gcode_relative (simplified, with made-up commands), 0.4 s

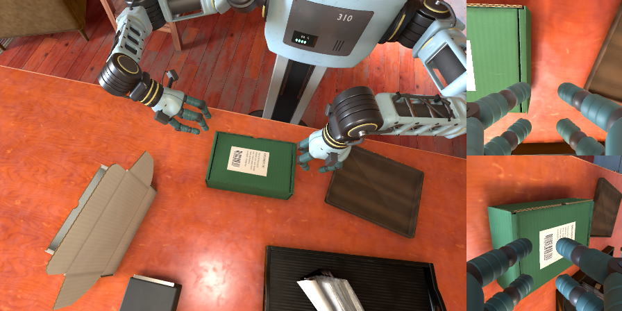R 425 -260 170, -8 70 -71, -8 70 71, 19, tips 19 -18 131, 19 18 131, -19 18 131, -19 -18 131. L 458 48 170, 0 0 -100, -11 99 0, 22, tips 19 19 131, 19 -19 131, -19 -19 131, -19 19 131. Base. Camera 731 -104 744, -38 -8 -92, -25 97 2

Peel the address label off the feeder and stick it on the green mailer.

M2
